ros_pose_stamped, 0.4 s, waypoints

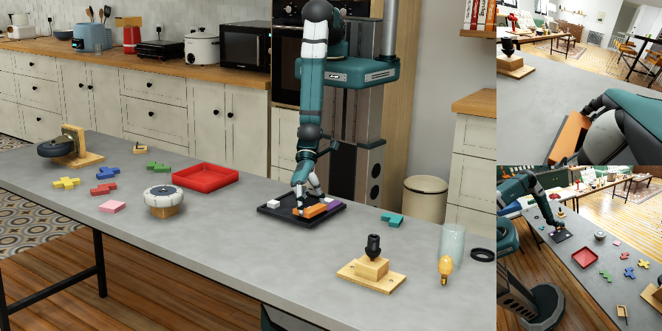R 533 336 900, 0 46 -89, 100 1 0, 57, tips 15 -1 124, 15 98 126, 6 45 63. Base. Camera 1738 1325 1561, -65 -68 -33, -72 69 -1
pose: {position: {x: 0.5333, y: 0.3358, z: 0.8995}, orientation: {x: -0.685, y: -0.689, z: -0.167, w: 0.170}}
gripper: {position: 0.0571}
thumb: {thumb_x: 0.0155, thumb_y: -0.0007, thumb_z: 0.1243}
index: {index_x: 0.0151, index_y: 0.0978, index_z: 0.1258}
middle: {middle_x: 0.0062, middle_y: 0.0450, middle_z: 0.0630}
base: {forward: 0.0000, left: 0.0000, turn_left: 0.000}

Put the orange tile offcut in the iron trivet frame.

pose: {position: {x: 0.5309, y: 0.3357, z: 0.8987}, orientation: {x: -0.675, y: -0.704, z: -0.153, w: 0.161}}
gripper: {position: 0.0422}
thumb: {thumb_x: 0.0159, thumb_y: 0.0203, thumb_z: 0.1244}
index: {index_x: 0.0155, index_y: 0.0784, index_z: 0.1280}
middle: {middle_x: 0.0062, middle_y: 0.0450, middle_z: 0.0636}
